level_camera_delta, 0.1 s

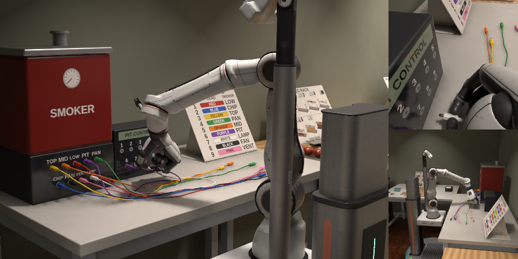R -162 485 1825, -52 82 24, 73 27 63, 0, tips 24 51 155, 26 78 157, 9 63 91, -14 60 81, -32 59 73. Base. Camera 522, 0 18 98, 100 0 0

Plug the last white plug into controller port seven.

R500500501t501504498i501496498m500500500r500500500l501500499 B500500500
